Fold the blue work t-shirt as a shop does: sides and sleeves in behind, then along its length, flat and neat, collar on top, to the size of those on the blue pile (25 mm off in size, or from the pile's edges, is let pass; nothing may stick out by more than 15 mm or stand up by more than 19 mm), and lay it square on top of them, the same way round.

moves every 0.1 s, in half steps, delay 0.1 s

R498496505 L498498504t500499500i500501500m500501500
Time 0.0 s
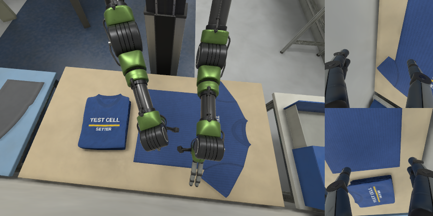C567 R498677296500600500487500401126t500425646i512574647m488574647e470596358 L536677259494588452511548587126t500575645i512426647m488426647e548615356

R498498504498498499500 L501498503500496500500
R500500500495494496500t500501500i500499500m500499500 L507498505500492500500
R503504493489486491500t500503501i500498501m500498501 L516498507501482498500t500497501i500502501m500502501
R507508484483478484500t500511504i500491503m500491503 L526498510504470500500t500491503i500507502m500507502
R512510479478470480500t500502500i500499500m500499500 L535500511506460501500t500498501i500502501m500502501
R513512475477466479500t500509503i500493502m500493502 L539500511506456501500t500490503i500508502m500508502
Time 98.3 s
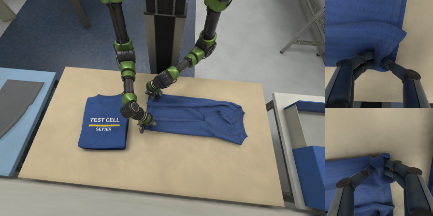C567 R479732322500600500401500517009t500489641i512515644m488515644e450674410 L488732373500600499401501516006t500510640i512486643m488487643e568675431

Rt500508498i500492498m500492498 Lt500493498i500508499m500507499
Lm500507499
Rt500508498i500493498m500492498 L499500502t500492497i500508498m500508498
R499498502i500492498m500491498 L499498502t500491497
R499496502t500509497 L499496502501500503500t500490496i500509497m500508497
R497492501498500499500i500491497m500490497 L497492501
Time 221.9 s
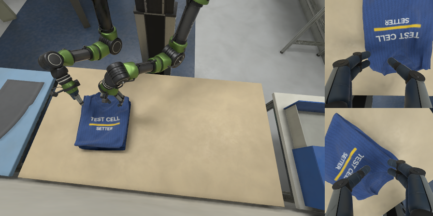C567 R387686344490599490433501574039t500471645i512528647m488528647e426667426 L437686340497598483401500516039t500529646i512473647m488473646e517662400

R456514515512526483500
R452520518513530480500t500496500i500504500m500504500
R452526518516532479500m500503500
R452528518514534478500t500496500i500504500m500504500
R454532519514534478500
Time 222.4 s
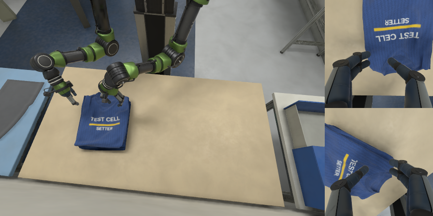C567 R379690347502600499448502585048t500467645i512532647m488532647e421666422 L437686340497598483401500516039t500529646i512473647m488473646e517662400

R459534519514532478500t500496500i500504500m500504500
R461540518512530477500
R466546518510528478500t500496500i500504500m500504500
R469548515507526479500
R474550515506524481500
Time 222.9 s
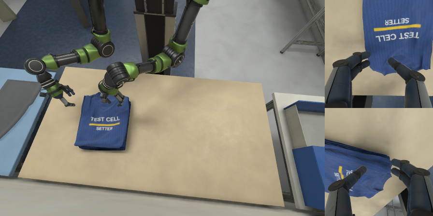C567 R371698350519598506467501594058t500462645i512537647m488537647e416665420 L437686340497598483401500516039t500529646i512473647m488473646e517662400

R477546512505522483500
R483542510505518485500
R488536508503514488500
R492530508502512490500
R495522507
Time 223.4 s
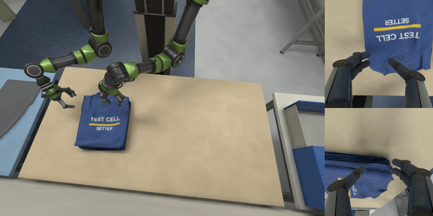C567 R367707352531595506480501598060t500461645i512538647m488538647e413665420 L437686340497598483401500516039t500529646i512473647m488473646e517662400

R498514505502506496500
hold
R501502503
hold
hold
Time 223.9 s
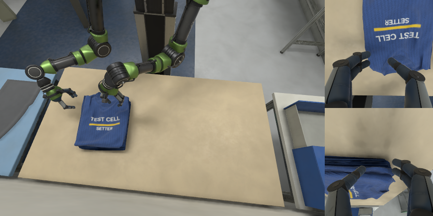C567 R366710353533594505483500599060t500461645i512538647m488538647e413665420 L437686340497598483401500516039t500529646i512473647m488473646e517662400

hold
R502498501
hold
R500498500
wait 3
R502500501
R503504499
R503510497
R506516496
R508522497498500499500
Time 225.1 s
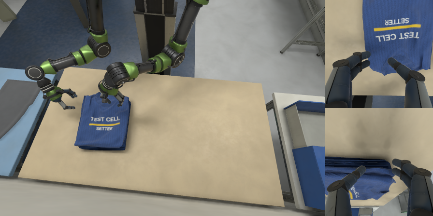C567 R366711352533594505483500599060t500461645i512538647m488538647e413665420 L437686340497598483401500516039t500529646i512473647m488473646e517662400

R511526496
R512528497
R514528498
R520528500
R522524501
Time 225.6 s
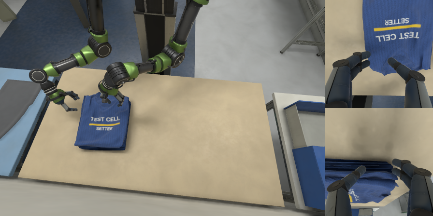C567 R368716351534594505483501599060t500461645i512538647m488538647e414665420 L437686340497598483401500516039t500529646i512473647m488473646e517662400

R526518501
R528508501
R530502500
R530500500
R530500502498500499500
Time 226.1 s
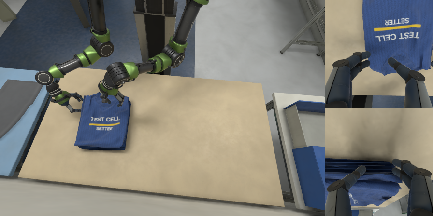C567 R373719351534594505483501599060t500461645i512538647m488538647e417666422 L437686340497598483401500516039t500529646i512473647m488473646e517662400

R528498501
R525498502
R525498502
R522498501
R520498500
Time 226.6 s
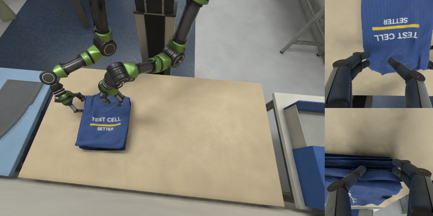C567 R377719351534594504483502599060t500461645i512538647m488538647e420666424 L437686340497598483401500516039t500529646i512473647m488473646e517662400

hold
R510500502
R505500502
R501500503
R493500501
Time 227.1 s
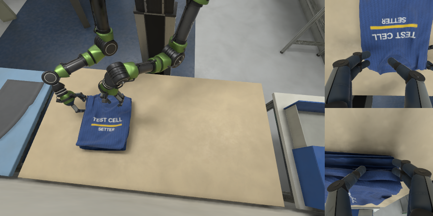C567 R379719351534594504483502599059t500461645i512538647m488538647e421667425 L437686340497598483401500516039t500529646i512473647m488473646e517662400

R484500502
R478498501
R471494502
R471492502
R471488502
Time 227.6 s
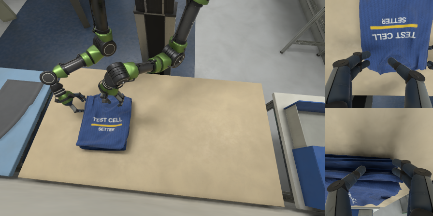C567 R375719351534594504483502599060t500461645i512538647m488538647e418666423 L437686340497598483401500516039t500529646i512473647m488473646e517662400

R475480502
R476472500
R480468500
R486468502
R490474502
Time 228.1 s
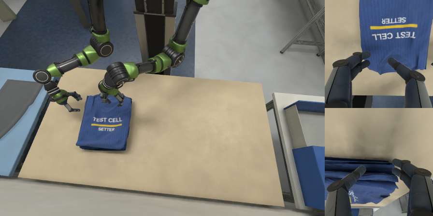C567 R370715351534594504483502599060t500461645i512538647m488538647e415665421 L437686340497598483401500516039t500529646i512473647m488473646e517662400

R495480502
hold
hold
hold
hold
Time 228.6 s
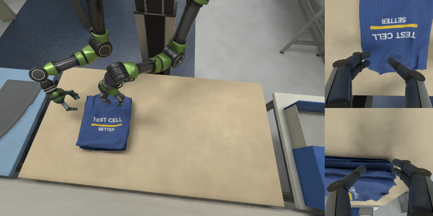C567 R369712351534594504483502599060t500461645i512538647m488538647e414665420 L437686340497598483401500516039t500529646i512473647m488473646e517662400

L504498502501500503500t500501500i500498500m500498500
L507500505t500503500i500496500m500496500
L514502508502498505500t500504500i500495500m500496500
L521506512503498508500
L528510515505498513500t500504500i500496500m500496500
L534514517506498516500i500497500
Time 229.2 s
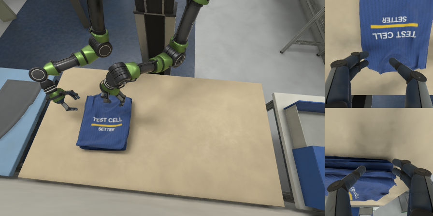C567 R369712351534594504483502599060t500461645i512538647m488538647e414665420 L439686341495599484401497515046t500532646i512469647m488469647e520663402

L538518519508496521500t500505500i500495500m500495500
L541522520508496521500i500497500
L539526521509494524500t500506500i500494500m500494500
L537530521509494524500t500503500i500496500m500496500
L532532521511494525500t500505500i500494500m500494500
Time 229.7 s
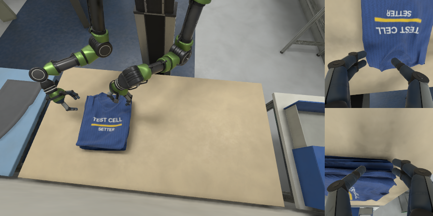C567 R369712351534594504483502599060t500461645i512538647m488538647e414665420 L445691344481598489402483512059t500539646i512463647m488462647e531666409

L529534519511496525500m500496500
L523536517511496525500t500506500i500494500m500494500
L520538515509496524500i500496500m500496500
L514540513509494524500t500506500i500495500m500495500
L510542511507496523500i500496500m500496500
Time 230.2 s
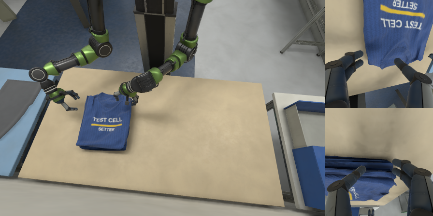C567 R369712351534594504483502599060t500461645i512538647m488538647e414665420 L450698348466594496406466507072t500545646i512456647m488456647e538668417

L507546510507496523500t500505500i500495500m500495500
L503548508506498522500t500504500i500495500m500495500
L501550507506498520500t500505500i500494500m500495500
L499548506504498519500t500504500m500495500
L498544505504498515500t500505500i500495500m500495500
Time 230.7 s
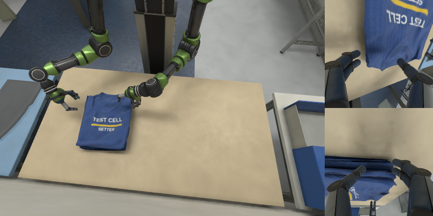C567 R369712351534594504483502599060t500461645i512538647m488538647e414665420 L450707349452588500412452503086t500552646i512449647m488449647e541668420

L494538504503500512500t500505500i500495500m500495500
L490530502t500505500i500495500m500495500
L486522502
L488516503
L490510502
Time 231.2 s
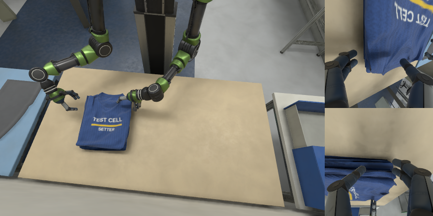C567 R369712351534594504483502599060t500461645i512538647m488538647e414665420 L448714350447585501415447502099t500559646i512443647m488442647e541668420

L491504500
L491500500
L488500501
L486498502
L486498502
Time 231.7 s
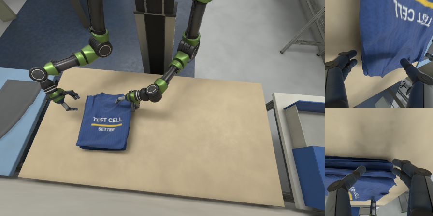C567 R369712351534594504483502599060t500461645i512538647m488538647e414665420 L446715350447585501415447502100t500559646i512442647m488442647e540668419

L486498502
L487498501
L487498501
L488498501
L488500501i500501500m500501500
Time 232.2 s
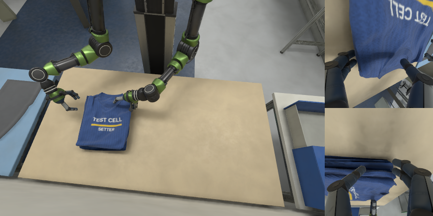C567 R369712351534594504483502599060t500461645i512538647m488538647e414665420 L443715350447585501415447502101t500559646i512441647m488441647e539668417

L490500502t500500499
L491500500m500502500
Li500502500
Li500503500
L499498502
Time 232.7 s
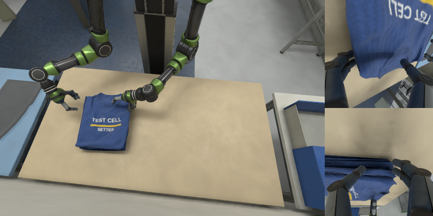C567 R369712351534594504483502599060t500461645i512538647m488538647e414665420 L441715350447585501415447502101t500559645i512441646m488441646e538668417

L499498502m500502500
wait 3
Li500502500
Lm500501501
R502498501
R503502499
R502506495
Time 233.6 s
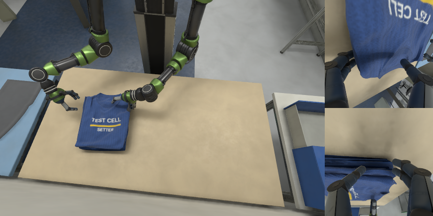C567 R369712351534594504483502599060t500461645i512538647m488538647e414665420 L440715350447585501415447502100t500559645i512442646m488442647e538668417

R504512491499502502500 L499500502
R507516490 L497500501i500502501
R509518489500502504500 Lm500501500
R516518489 L497498501
R521516492 L497498503
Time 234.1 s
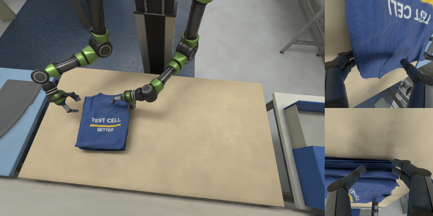C567 R370716349533594504484501599060t500461645i512538647m488538647e415665420 L440715350447585501415447502100t500559645i512442647m488442647e538668416

R526512496499502502500
R529508500 L497500501
R532502501
R534500502
R532498501
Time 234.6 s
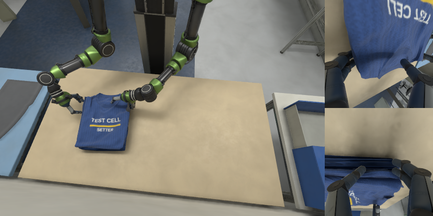C567 R375717348532595503485502599060t500461645i512538647m488538647e418666422 L439715350447585501415447502100t500559645i512442647m488442647e538668416

R532500501
R530500502
R526498501
R522498501 Lm500501499
R517498501
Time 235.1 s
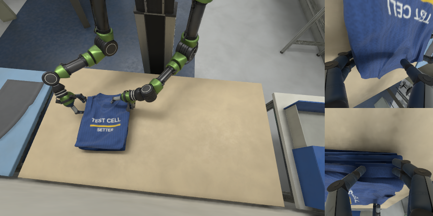C567 R380717348532595503485502599060t500461645i512538647m488538647e421667424 L439715350447585501415447502099t500559645i512442647m488442647e538668416

R514500502 Li500502500
hold
R508500501 Lm500500501
R504500502
R499500502 L501498503
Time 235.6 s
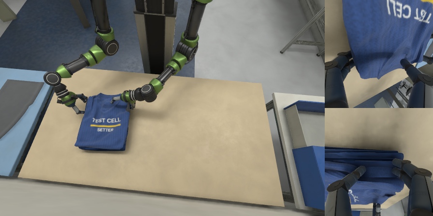C567 R382717348532595504485501599060t500461645i512539647m488538647e422667425 L439715350447585501415447502100t500559645i512441646m488441646e538668416

R492498503i500499500
R484498502
R476496500
R471494502
R468490503 Li500503501
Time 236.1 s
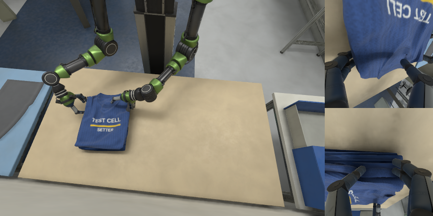C567 R379717348532595503485502599060t500461645i512538647m488538647e420666423 L439715350447585501415447502100t500559645i512442646m488442647e538668416

R470484504
R472478503
R476474505
R481472504
R485474504
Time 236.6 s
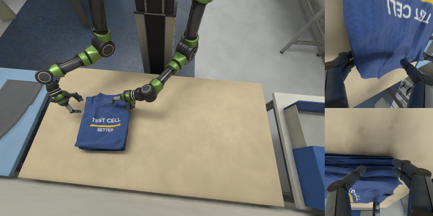C567 R373714348532595503485502599060t500461645i512538647m488538647e417666421 L439715350447585501415447502099t500559645i512442647m488442647e538668416

R490480502 Li500502500
R495486502
hold
hold
Li500501500
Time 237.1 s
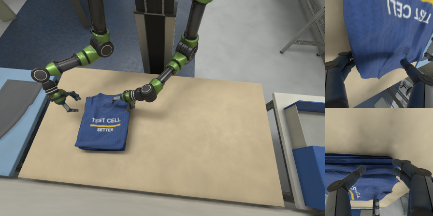C567 R371711349532595503485502599060t500461645i512538647m488538647e416665421 L439715350447585501415447502099t500559645i512442647m488442647e538668416

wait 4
R501498498 L504498500
R502498496 L511498496
R500498489 L520498489i500501500
R501498483 L526500481i500499500
R499498473 L527500468i500499500
R498500464 L521500457498498499500
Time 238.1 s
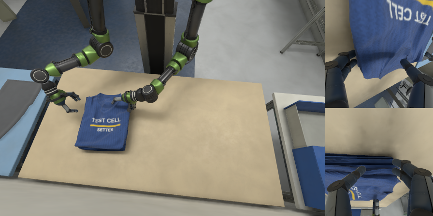C567 R371711347532595503485502599060t500461645i512538647m488538647e415665419 L442715348447585501415447502099t500559645i512443647m488442647e538668416

R497500457 L515498446
R498502455 L510498439496496500500
R497502453 L507498431
R499506453 L504500427496496500500
R498506451 L504498423
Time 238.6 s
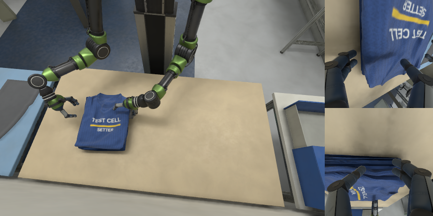C567 R370712338532595504485501599060t500461645i512538647m488538647e411663413 L444715336447584499416447502099t500559645i512442647m488442647e534667408

R500506452 L501498424496498500500
R500506452 L500498426494498499500
R501508454 L496498430
R501508454 L493498442
R502508455 L488498453498498499500
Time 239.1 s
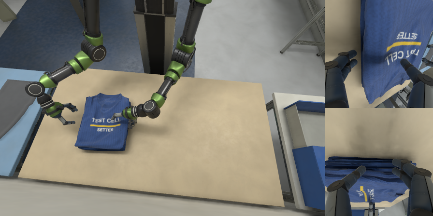C567 R370714328532595504485501599060t500461645i512538647m488538647e407660407 L443715321447585496415447502099t500559645i512442647m488442647e529664398

R503508453 L482498466
R505512454 L478498475
R510514454 L480498487
R514514458 L484498491
R523510469
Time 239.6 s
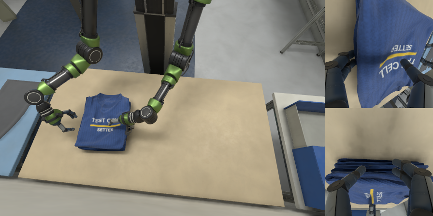C567 R370716319532595504485501599060t500461645i512538647m488538647e404657400 L440715315447585495415447502100t500559645i512442647m488442647e525662392

R531504483
R536500492
R538498499 Lm500501500
R537498501
R532500501
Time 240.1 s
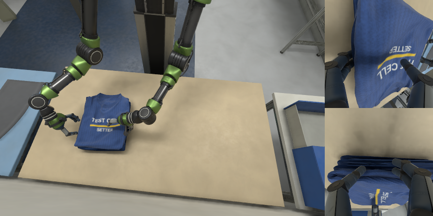C567 R376717315532595503485501599060t500461645i512538647m488538647e407658401 L439715314447585495415447502100t500559645i512441646m488441647e525662392

R530498502
R526498501 Lm500502500
R521498503 Li500501500
R517500501
R513498501
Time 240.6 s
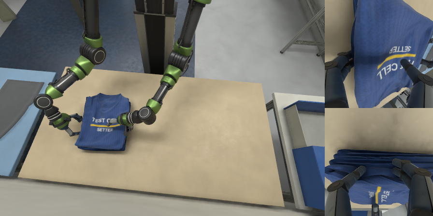C567 R381717315532595503485502599060t500461645i512538647m488538647e410659402 L439715314447585495415447502100t500559645i512441646m488441646e525662392

Li500502500
hold
R499500502 Li500502501m500503501
R495498502
R487498501
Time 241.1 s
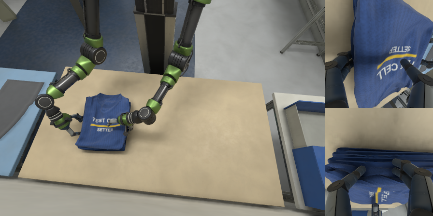C567 R381717315532595504485501599060t500461645i512538647m488538647e410659402 L439715314447585495415447502100t500559645i512442647m488441647e525661391

R480496500
R475494502 Lm500503500
R474492504 Li500502500
R474488504
R474482504
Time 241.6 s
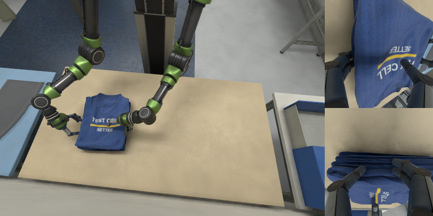C567 R377717315532595503485502599060t500461645i512538647m488538647e407658401 L439715314447585495415447502099t500559645i512443647m488442646e525662391

R476478505 Li500501500
R479472508
R483470508
R488468508
R492472508 Li500501500
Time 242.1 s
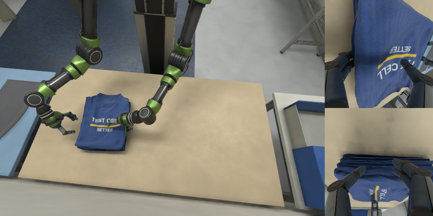C567 R372712316532595503485502599060t500461645i512538647m488538647e405657400 L439715314447585495415447502099t500559645i512443647m488443646e525662391

R495478507 Li500500499m500501501
R498484505 Li500500499
Li500499500
hold
R502496501
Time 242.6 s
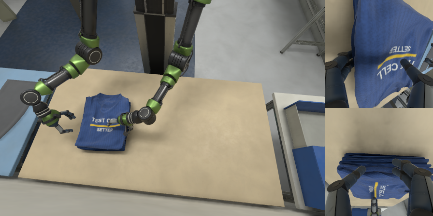C567 R371709317532595503485502599060t500461645i512538647m488538647e405657400 L439715314447585495415447502100t500559645i512442646m488442647e525661391

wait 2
R504494502 L505498502
R504490502 L510496502m500501499
R506484501498500504500 L519492502
R510478498498500505500 L525488502
R515468496497500507500 L528482501497500497500m500499500
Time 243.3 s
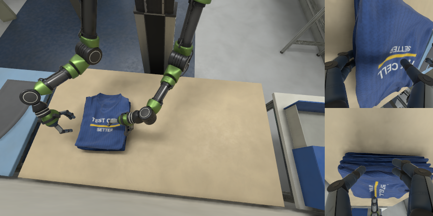C567 R372708317531595503485502599060t500461645i512538647m488538647e405657401 L440714314447585495415447502099t500559645i512442646m488443646e526662392

R519462496498502510500 L523472502496500489500
R524454495497502512500 L518458499495498482500
R527450494496502514500 L512446499494498478500
R529448493495502515500 L507436499493498475500
R534450493495502515500 L505432498492500474500
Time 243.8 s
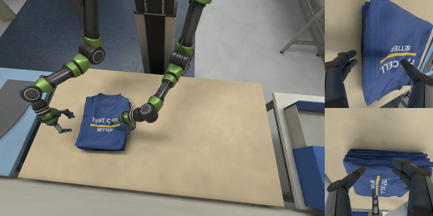C567 R375700315524597501486503599060t500461645i512538647m488538647e409659402 L444708314455589492411455503100t500559645i512442646m488442646e527663394

R537452495495502515500 L502434496492500474500
R540456498495502515500 L496438494492502474500
R544458500495502515500 L488442492492502474500
R546460501495502515500 L480444491490502474500
R548464501495502515500 L472446490490502474500
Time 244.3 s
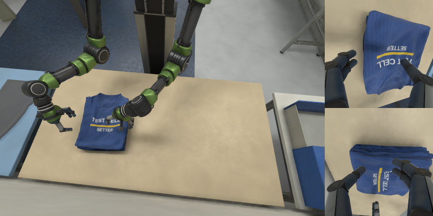C567 R382691314514599498487504599060t500461645i512538647m488538647e415661405 L443696313471595487404472505100t500559645i512442646m488442646e522661391

R549468502494502515500 L468450488491502476500
R548472501494502513500 L466456487492504479500
R545476502495502511500 L466462487493504482500
R538480504496502509500 L472470490494502484500
R531484505499502508500 L475476493495502487500
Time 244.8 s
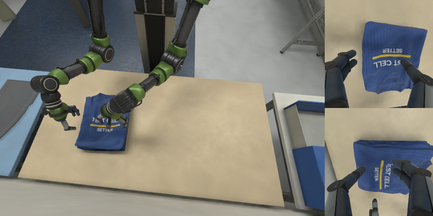C567 R391686314504600494488507599060t500461645i512538647m488538647e420663408 L437687310486597481401487509100t500559645i512442646m488442646e513656385

R523490503 L483482495
R516492503498500504500 L488486497498500495500
L494492499499500497500
R505496502
hold
